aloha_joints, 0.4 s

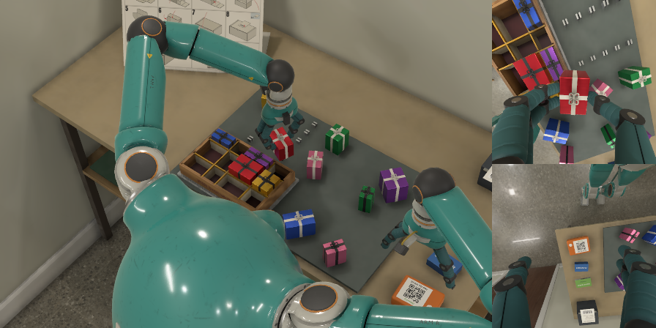R joints 91 89 -60 133 113 -93 -22, 301 -251 279, 0 0 -100, 0 100 0, 126, tips 0 -75 146, 12 74 147, -12 74 147. L joints 106 70 -104 111 -83 69 38, 437 251 156, 6 7 -100, 93 -36 3, 37, tips 0 27 145, 12 -27 146, -12 -27 146. Torso joints 487. Base. Camera -485 -653 1620, 42 48 -77, 70 -72 -6
[1.847, 1.230, -1.816, 1.943, -1.454, 1.198, 0.662, 0.29, 0.000, 0.027, 0.145, 0.012, -0.027, 0.146, -0.012, -0.027, 0.146, 1.584, 1.545, -1.047, 2.327, 1.974, -1.624, -0.390, 1.00, 0.000, -0.075, 0.146, 0.012, 0.074, 0.147, -0.012, 0.074, 0.147, 0.487, 0.000, 0.000, 0.000]

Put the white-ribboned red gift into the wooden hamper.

[1.847, 1.524, -1.873, 2.207, -1.579, 1.209, 0.882, 0.17, 0.000, 0.015, 0.142, 0.012, -0.017, 0.144, -0.012, -0.016, 0.144, 1.581, 1.542, -1.050, 2.326, 1.971, -1.623, -0.390, 1.00, 0.000, -0.075, 0.146, 0.012, 0.074, 0.147, -0.012, 0.074, 0.147, 0.487, 0.000, 0.000, 0.000]
